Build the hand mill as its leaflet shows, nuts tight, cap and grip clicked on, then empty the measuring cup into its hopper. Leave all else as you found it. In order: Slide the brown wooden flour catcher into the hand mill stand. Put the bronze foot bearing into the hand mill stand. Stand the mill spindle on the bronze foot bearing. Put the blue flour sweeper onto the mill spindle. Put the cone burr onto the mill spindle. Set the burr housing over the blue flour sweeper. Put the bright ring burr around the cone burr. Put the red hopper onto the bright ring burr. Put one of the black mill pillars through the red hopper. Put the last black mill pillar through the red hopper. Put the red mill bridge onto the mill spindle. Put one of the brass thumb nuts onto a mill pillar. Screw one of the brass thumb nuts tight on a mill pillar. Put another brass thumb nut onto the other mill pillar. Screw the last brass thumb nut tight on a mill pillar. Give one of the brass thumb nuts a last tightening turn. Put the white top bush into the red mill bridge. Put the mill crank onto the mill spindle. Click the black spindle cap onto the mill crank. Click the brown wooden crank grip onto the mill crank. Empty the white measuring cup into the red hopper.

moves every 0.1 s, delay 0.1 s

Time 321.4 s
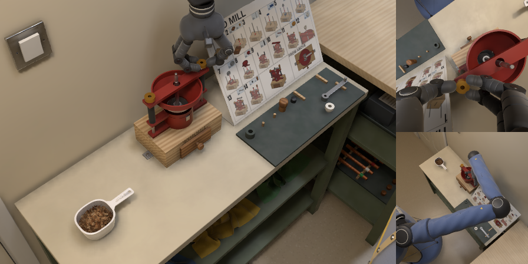C551 R503720485502600500400502494016t500478659i515516659m485517660e600599515

R500498496500549500500e499510502
R500498496501549500500e500511503
R500498496501544500500e501511503
R500499496500527500500e501507502
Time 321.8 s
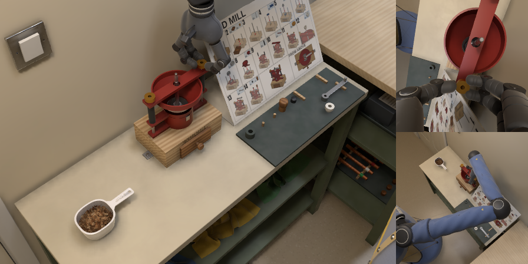C551 R503720485502600499422502562016t500478658i515517659m485517660e601603516

hold
hold
R500498498500500500500
hold
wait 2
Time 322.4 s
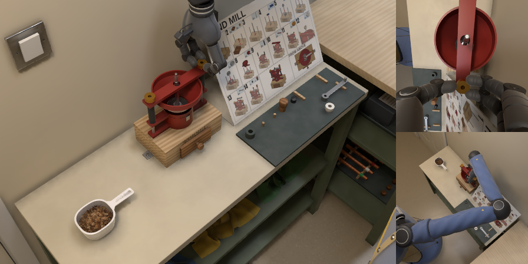C551 R503720485502600499432502574016t500478658i515517659m485517660e601604517

hold
R500498499
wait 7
R500499497501499501500t500506497i500497499m500494497e501498500
R501499496501497501500t500502499i500499500m500498499e501494499
R501499496501495501500t500499500i500501500m500501500e500492498
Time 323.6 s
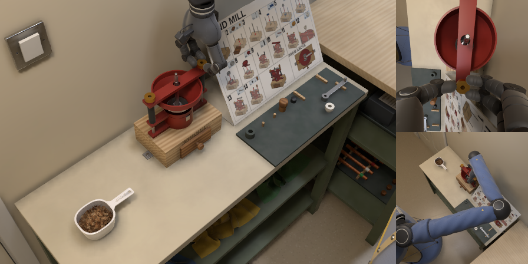C551 R503720485501600499432501573016t500478658i515517659m485517660e601603517

R500499497500493500500t500497500i500502500m500502500e498491497
R500499497500488500500t500496500i500502500m500503500
R501499498500480500500t500495500i500504500m500503500
R501499499500468500500t500498500e499494498
